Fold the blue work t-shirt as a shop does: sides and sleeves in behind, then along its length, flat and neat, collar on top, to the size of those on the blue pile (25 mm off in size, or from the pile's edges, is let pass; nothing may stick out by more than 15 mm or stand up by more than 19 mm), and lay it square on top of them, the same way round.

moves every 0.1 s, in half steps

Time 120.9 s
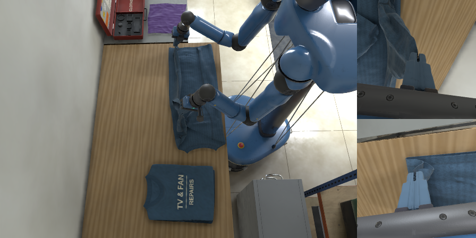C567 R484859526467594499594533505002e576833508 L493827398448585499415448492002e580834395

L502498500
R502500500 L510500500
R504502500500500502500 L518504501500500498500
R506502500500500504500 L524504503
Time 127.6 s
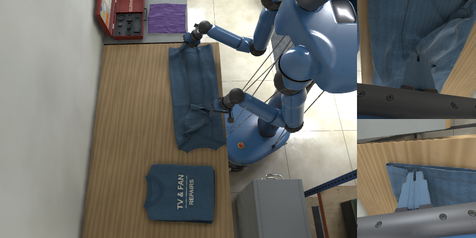C567 R494871526443582499582557505002e602836501 L534856407456590499411456492002e631830384

L512512500
L512518498500500502500
L508522500500500504500
L506526500
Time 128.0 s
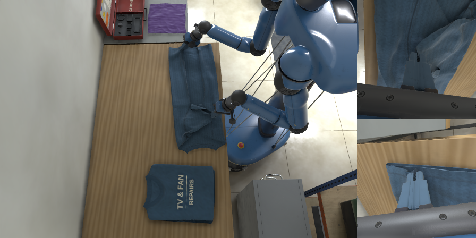C567 R494871526443582499582557505002e602836501 L536860407454589499412454492002e636828382

L504528500500500502500
L504528500
L504526500500500502500
L502522500
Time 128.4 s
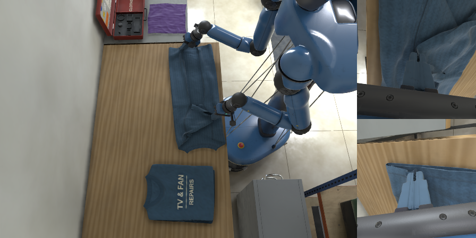C567 R494871526443582499582557505002e602836501 L537866407453588499412453492002e639827380

L502514500
hold
hold
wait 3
R500500500500500502500 L500504500
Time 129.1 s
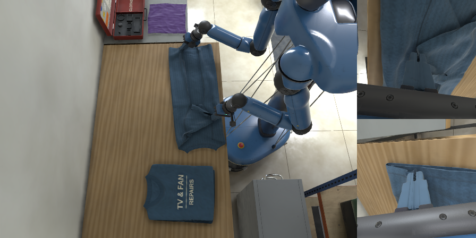C567 R494871526443582499582557505002e602836501 L537868407453588499412453492002e639827380

R502502502 L500508500500500502500
L500508500
R502500500500502500507 L502508500500500502510
R502498500 L502504500500500502508
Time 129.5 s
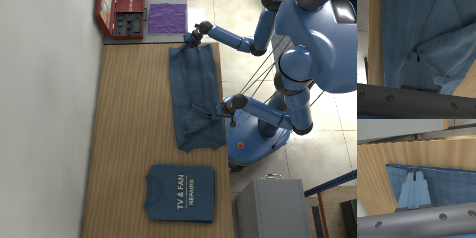C567 R494872526442582500582558504002e603836501 L538870407452588499413452492002e640826379

R502496500500500500515 L502496500500500502517
R502494500 L502494500
R502494500500500500519 L502494500500500500516
R502494500 L502494500
